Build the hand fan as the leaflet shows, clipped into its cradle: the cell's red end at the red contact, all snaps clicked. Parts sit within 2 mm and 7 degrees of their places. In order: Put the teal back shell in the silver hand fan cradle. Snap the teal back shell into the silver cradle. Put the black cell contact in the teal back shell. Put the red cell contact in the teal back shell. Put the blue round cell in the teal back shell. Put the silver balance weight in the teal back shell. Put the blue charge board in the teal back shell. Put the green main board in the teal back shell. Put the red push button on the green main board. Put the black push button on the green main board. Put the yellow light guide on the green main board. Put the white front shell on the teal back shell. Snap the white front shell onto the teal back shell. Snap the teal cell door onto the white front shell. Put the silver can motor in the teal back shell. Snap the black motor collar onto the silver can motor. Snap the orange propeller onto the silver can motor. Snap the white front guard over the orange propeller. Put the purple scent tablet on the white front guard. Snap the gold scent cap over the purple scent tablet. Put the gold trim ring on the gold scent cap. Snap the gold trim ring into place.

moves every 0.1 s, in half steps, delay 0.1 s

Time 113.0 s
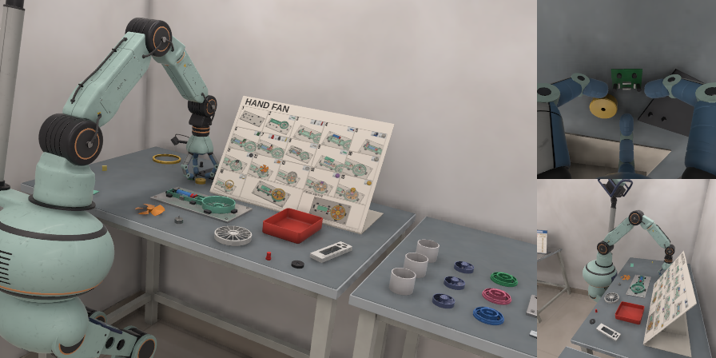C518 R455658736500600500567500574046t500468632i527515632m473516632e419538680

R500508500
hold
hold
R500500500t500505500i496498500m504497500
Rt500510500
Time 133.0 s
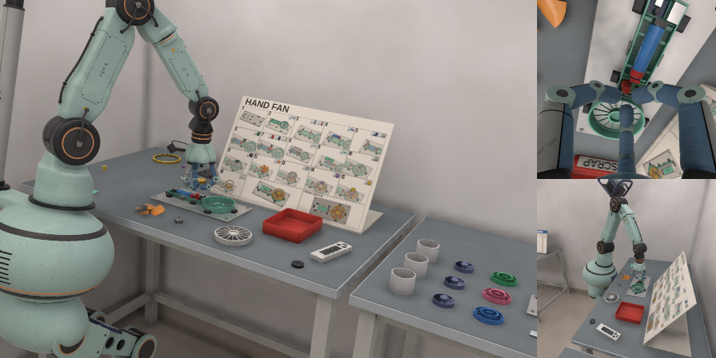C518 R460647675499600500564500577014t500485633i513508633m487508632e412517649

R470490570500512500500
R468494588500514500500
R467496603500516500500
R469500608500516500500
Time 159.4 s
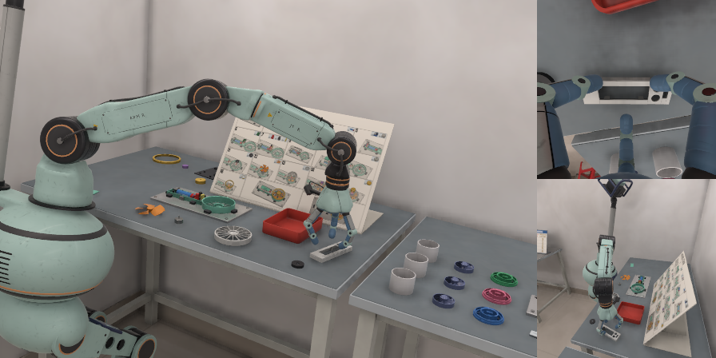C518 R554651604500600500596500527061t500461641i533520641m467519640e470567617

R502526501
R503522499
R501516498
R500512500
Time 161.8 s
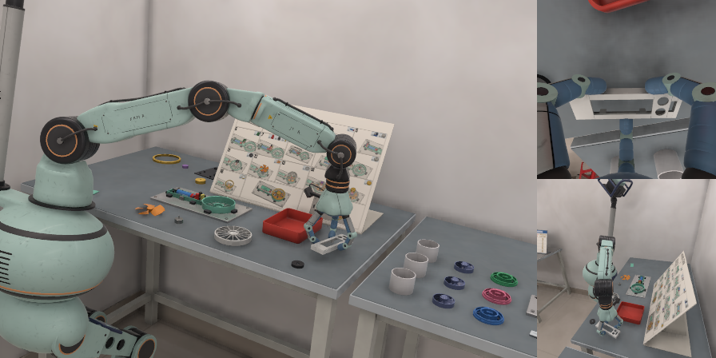C518 R554653604500600500596500526052t500466638i529516637m469517638e471568617

hold
hold
R488490509500504500500
R476478519500508500500
R461474533498516499500
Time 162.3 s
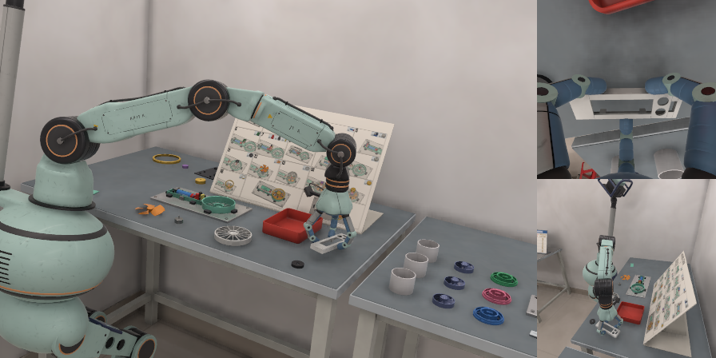C518 R553652605500600500597500525052t500466638i529516637m469517638e470566618

R446478542499524502500
R435482551499526502500
R429486555500528500500
R423488559500530500500
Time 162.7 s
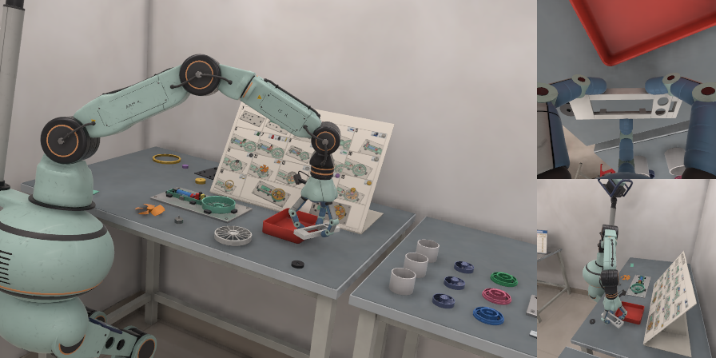C518 R543647613500600499599500510052t500466638i529516637m469517638e462551625

R423490559499530502500
R423492559499528502500
R423492561499528502500
R421492561499528502500
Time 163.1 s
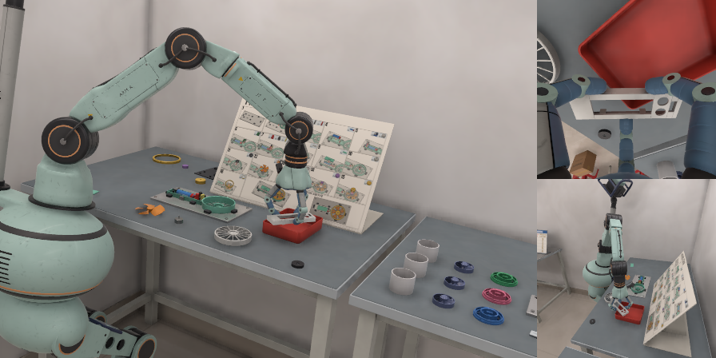C518 R526645626501600498599499488052t500466638i529516637m469517638e451538633

R421496561499528502500
R423498561502528501500
R423496561502528501500
R423496559499528502500
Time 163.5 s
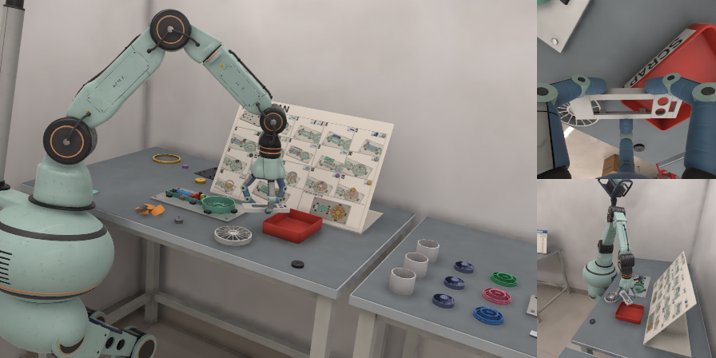C518 R509644640501600498595499468052t500466638i529516637m469517638e439529640

R421498561499528502500
R423500559500526500500
R423500559500528500500
R423500559499528502500
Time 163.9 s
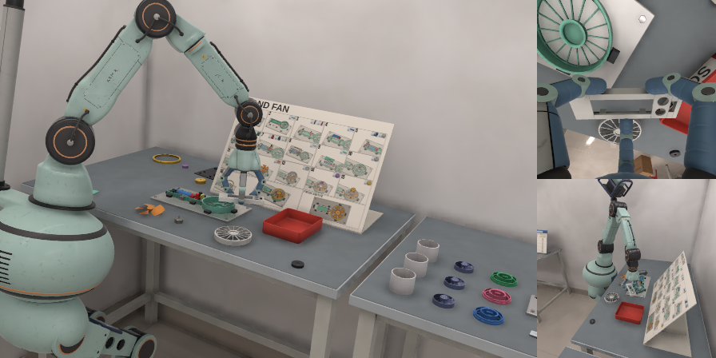C518 R492644653501600498586498449052t500466638i529516637m469517638e428522645

R423502559501528503500
R423504559502528501500
R423504559500528500500
R423504559500530500500
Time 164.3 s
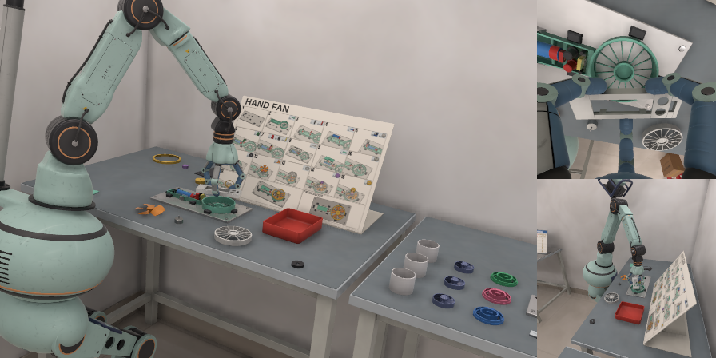C518 R476644666501600497573498432052t500466638i529516637m469517638e418518648

R426506558502530501500
R435508551502526501500
R444510544499524502500
R459510532499518502500
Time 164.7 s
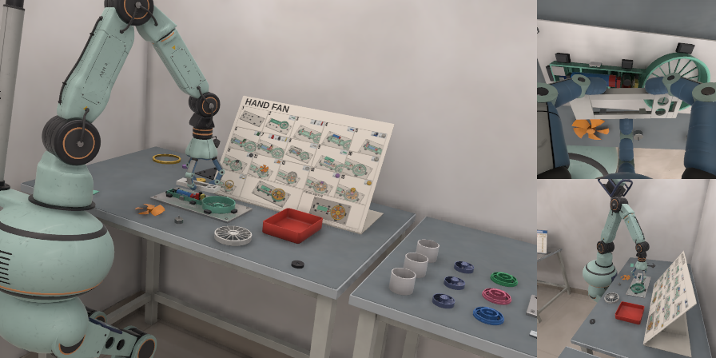C518 R460645678501600497557497418052t500466638i529516637m469517638e411517650

R474512520502510501500
R488508510502504501500
R497502503
hold
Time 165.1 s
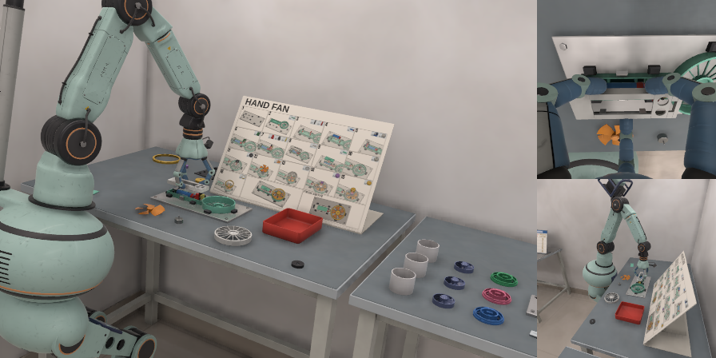C518 R454647683500600497550497413052t500466638i529516637m469517638e410517652

hold
R500504500
R500510500
R500512500
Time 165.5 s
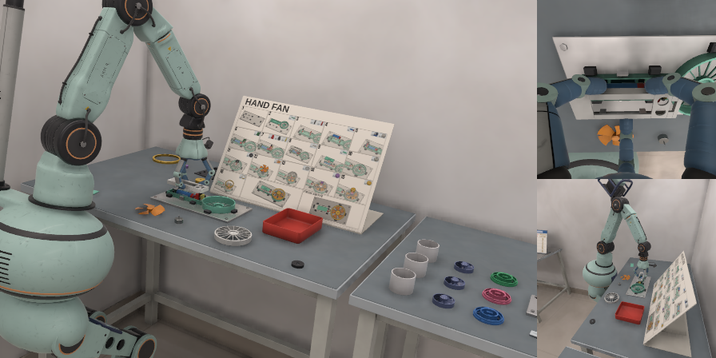C518 R454648683500600497550498413052t500466638i529516637m469517638e410517652

R502512501
R502514501
R500514500
R498514499
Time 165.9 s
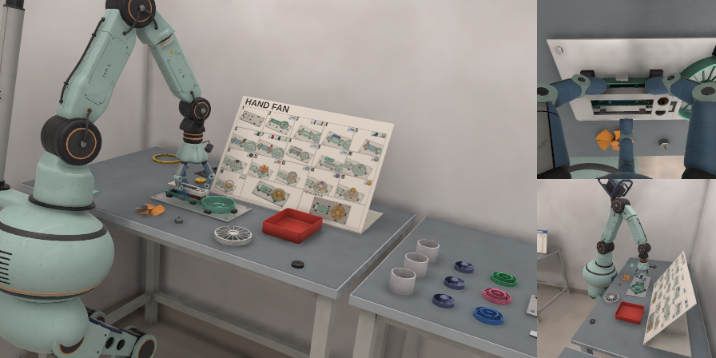C518 R454651683500600497550498413052t500466638i529516637m469517638e412518653

R500510500
R500508500
R500506500
hold
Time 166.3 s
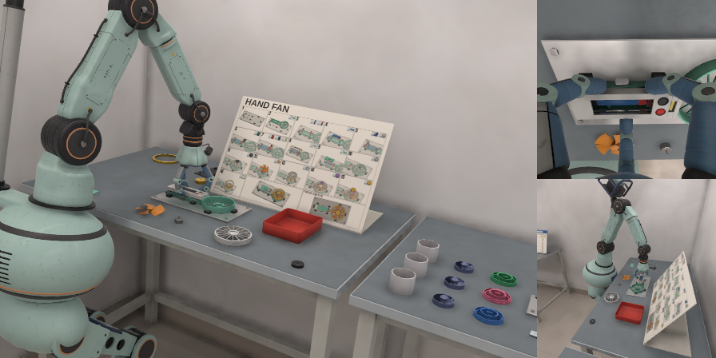C518 R454653683500600497550498413052t500466638i529516637m469517638e413519655

hold
hold
Ri499500500m503499499
Rt500501500i499500500m501500500
Rt500498503i502501503m498501503
Ri502502504m498501504
hold
Rm500500501
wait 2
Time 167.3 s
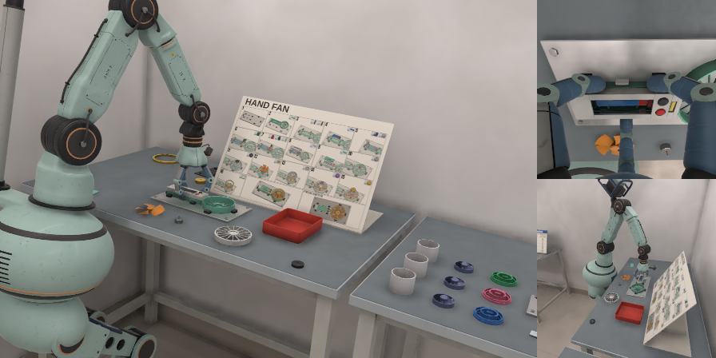C518 R454653683500600497550498413057t500464641i531517641m467519641e414519655

R500498500t500499501
R500496500
R500490500
R500480500
R499480497t500505496i492496492m509495492
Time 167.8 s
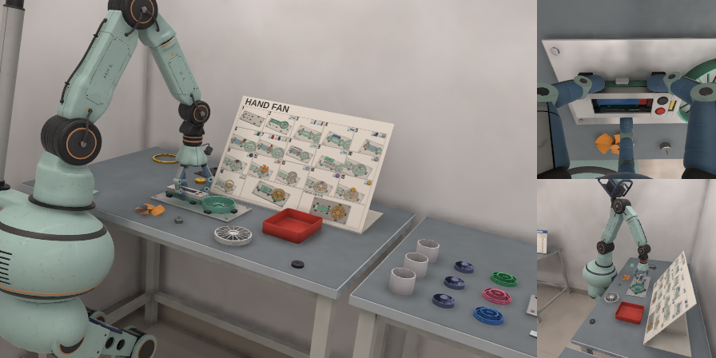C518 R454652683500600497550498413058t500463642i531517641m467519641e413519654

R498490495504500499500t500511491
R498498495m509495493
R497500497i505504503m507496497
Rt500500499i496498496m505498496
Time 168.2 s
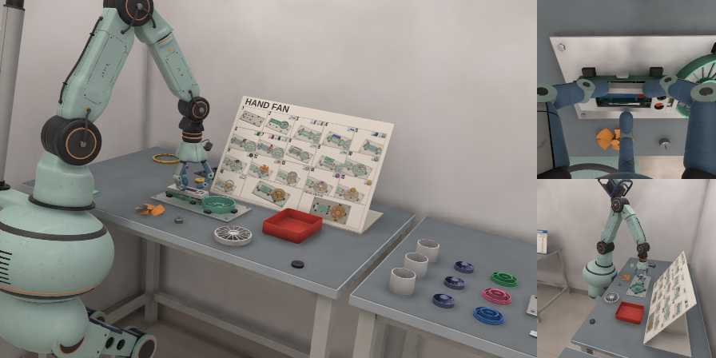C518 R453650683500600499550499413040t500472635i524514634m475514634e411517652

R500500500t500506495i485492489m513493490
Rt500501499i493496497m503498500
Rt500506500i497498501
Rt500502502i502501505
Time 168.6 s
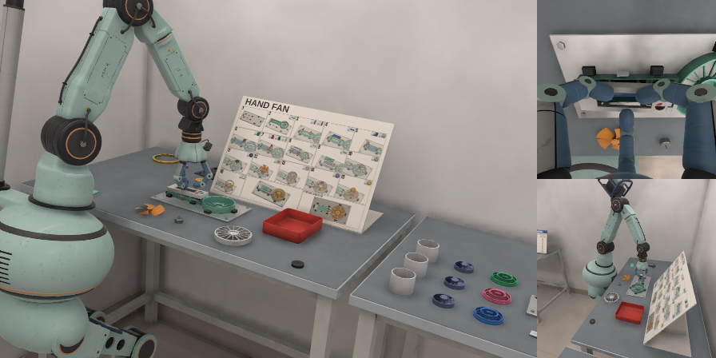C518 R453649682500600499550499413023t500476631i516509628m485509627e411517652

Rt500503501
Rt500504497i493496496m507496496
Rt500501500i499500500m500500501
R500504500i501501501m499501501
